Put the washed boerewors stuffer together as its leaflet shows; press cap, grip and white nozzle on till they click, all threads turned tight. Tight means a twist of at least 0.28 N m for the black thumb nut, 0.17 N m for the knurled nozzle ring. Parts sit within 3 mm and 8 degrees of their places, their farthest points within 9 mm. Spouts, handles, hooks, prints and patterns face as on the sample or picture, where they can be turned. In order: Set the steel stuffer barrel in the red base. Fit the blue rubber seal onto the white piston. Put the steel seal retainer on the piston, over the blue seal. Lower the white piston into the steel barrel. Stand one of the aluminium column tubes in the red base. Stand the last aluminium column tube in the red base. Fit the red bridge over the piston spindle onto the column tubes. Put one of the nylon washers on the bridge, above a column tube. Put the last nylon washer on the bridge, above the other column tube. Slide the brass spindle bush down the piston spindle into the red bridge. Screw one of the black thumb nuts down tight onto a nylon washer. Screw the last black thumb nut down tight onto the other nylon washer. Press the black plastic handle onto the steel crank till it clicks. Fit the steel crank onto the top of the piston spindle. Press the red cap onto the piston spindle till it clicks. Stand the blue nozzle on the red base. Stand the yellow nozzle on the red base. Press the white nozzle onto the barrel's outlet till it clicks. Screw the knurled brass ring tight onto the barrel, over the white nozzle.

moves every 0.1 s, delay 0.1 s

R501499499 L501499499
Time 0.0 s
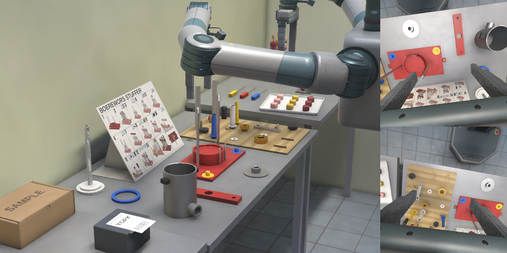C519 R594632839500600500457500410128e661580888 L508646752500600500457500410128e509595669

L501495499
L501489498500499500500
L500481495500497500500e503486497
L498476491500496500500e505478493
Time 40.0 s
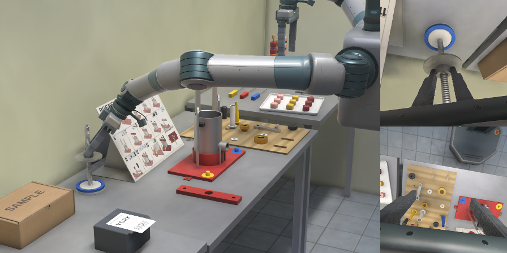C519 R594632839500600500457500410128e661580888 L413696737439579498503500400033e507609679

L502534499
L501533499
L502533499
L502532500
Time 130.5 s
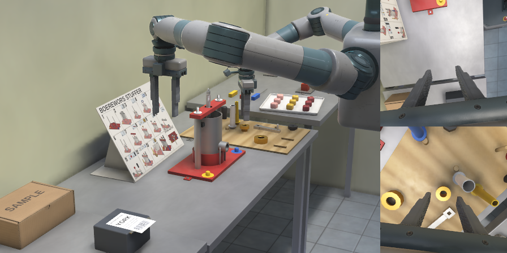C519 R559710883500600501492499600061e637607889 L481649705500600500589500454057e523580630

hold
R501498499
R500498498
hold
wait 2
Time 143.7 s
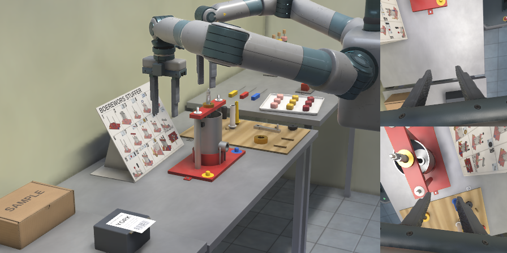C519 R516661831501600500437501578060e595585861 L481650705500600500589500454057e523579630

R500540555500483501500
R500540556501482500500
R500540556501482500500
R500540556501482501500
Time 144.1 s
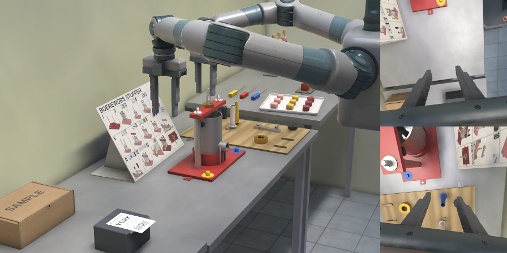C519 R516675850501600500423501564060e598594867 L481650705500600500589500454057e523579630

R500540554500482501500
R500542553500482501500
R501547547500483501500
R501552539501483500500
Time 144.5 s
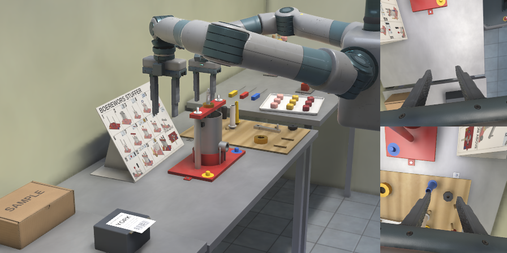C519 R515689868500600499412500547060e600604869 L481650705500600500589500454057e523579630

R501554527501485500500
R501552517501487500500
R501542509501490501500
R501529504501493501500
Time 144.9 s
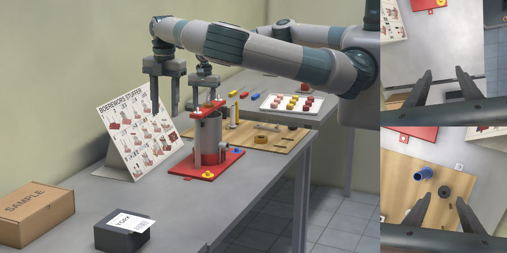C519 R515707877501600500405501531060e598616868 L481650705500600500589500454057e523579630

R501516501
hold
hold
hold
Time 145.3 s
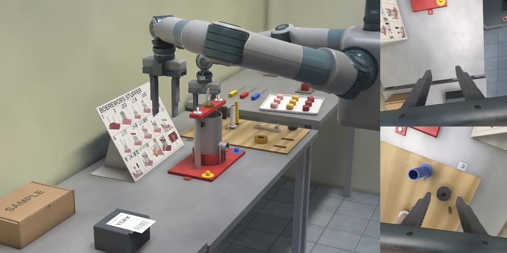C519 R515713877500600500404500527060e597621867 L481650705500600500589500454057e523579630

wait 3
R501498499
hold
hold
R501499499
hold
hold
R501506500
R501513500
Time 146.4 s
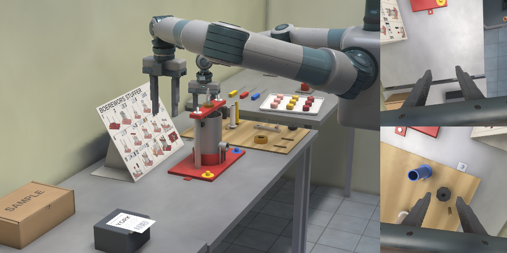C519 R515713877500600500404500527060e597621867 L481650705500600500589500454057e523579630

R501522499
R501527500
R501524500
R501518500
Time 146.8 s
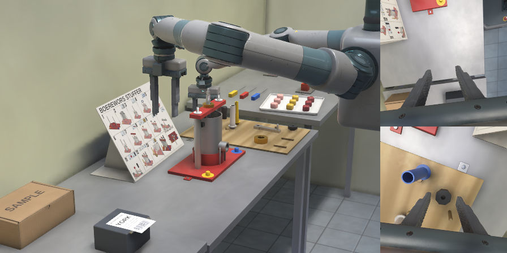C519 R515719877500600500404500527060e596624866 L481650705500600500589500454057e523579630

R501509500
hold
hold
R502499500500500500460
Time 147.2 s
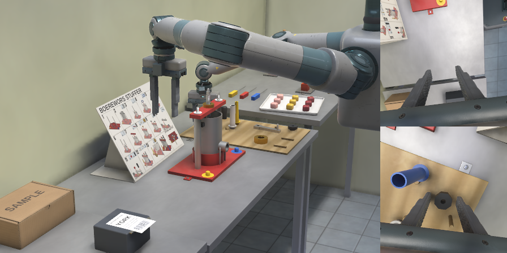C519 R515724877500600500404500527060e595628865 L481650705500600500589500454057e523579630

R502499500500500500460
R501499499500500500460
R501499499500500500490
R501499499500500500490
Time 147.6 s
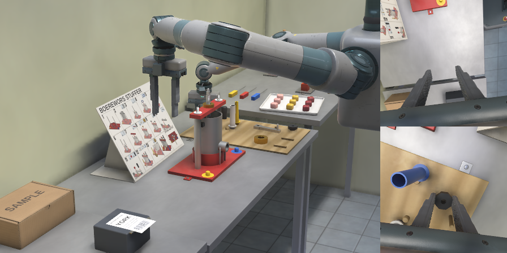C519 R515724877500600500404500527038e595628865 L481650705500600500589500454057e523579630

R502499500500500500490
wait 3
R501499500
hold
hold
R501493499500499500500
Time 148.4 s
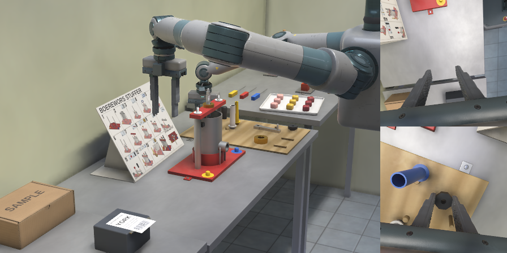C519 R515724877500600500404500527038e595628865 L481650705500600500589500454057e523579630

R501485499500498500500
R501470499500495500500e501483503
R502456498499493500500e504474506
R501443493499491500500e503466506
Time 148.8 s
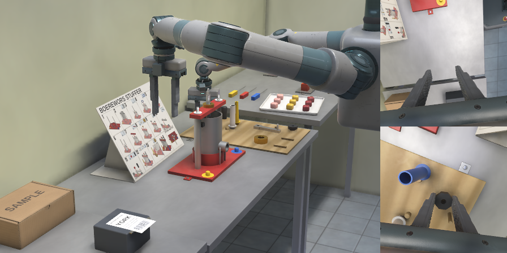C519 R515718877500600500403500524038e596625866 L481650705500600500589500454057e523579630

R501436488499490500500
R500435480500488500500
R500437473500487500500
R499441465500486500500
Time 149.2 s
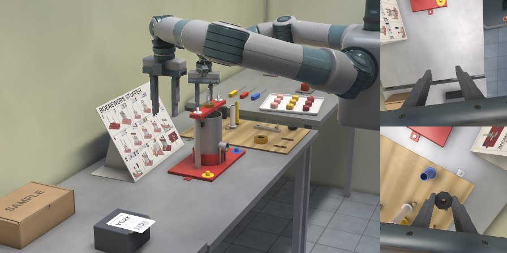C519 R514698873500600500401499512038e598613869 L481650705500600500589500454057e523579630

R498445458500486500500
R498451451500485499500
R498456445500486499500
R497461442499486499500
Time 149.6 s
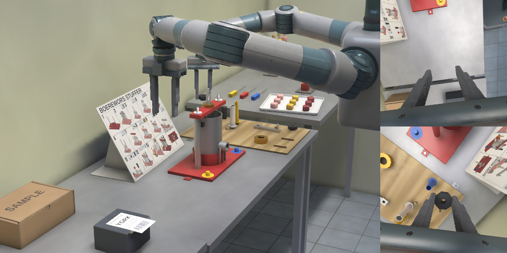C519 R513680859499600501400500495038e599602868 L481650705500600500589500454057e523579630

R497464439499486500500
R497466439499486500500e483479480
R497466439500486500500
R497466439500486500500
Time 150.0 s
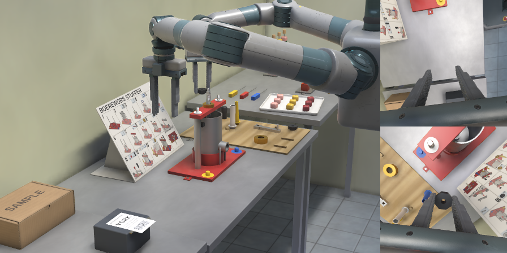C519 R512669839500600500402500479038e595594864 L481650705500600500589500454057e523579630

R497467438500486500500
R497467438500486500500
R497467438499486500500
R497467439499486500500
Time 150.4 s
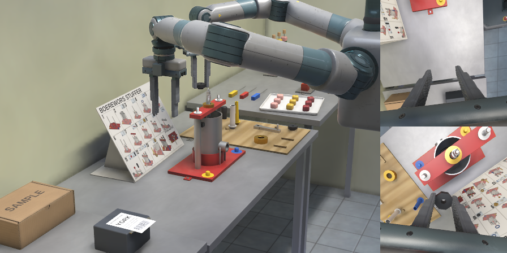C519 R510658818500600501407500464038e589587856 L481650705500600500589500454057e523579630

R497467439499486500500
R497467439500486500500e479483462
R497470439500486500500e479483459
R497477442500485500500e480487460
